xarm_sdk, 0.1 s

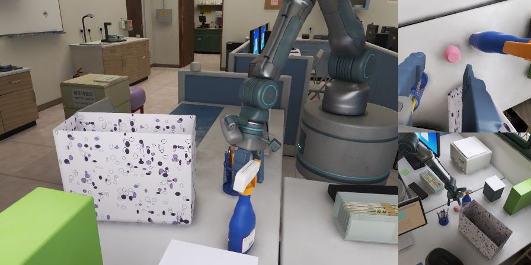R 350 502 118, 11 24 -96, 51 82 26, 75. Camera 272 1189 543, 25 -89 -37, -96 -27 1
arm.set_servo_cartesian([349.7, 501.7, 117.8, 164.9, -1.8, 148.3])
arm.set_gripper_position(708)

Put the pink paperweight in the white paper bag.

arm.set_servo_cartesian([348.6, 505.1, 108.2, 166.2, -2.4, 148.1])
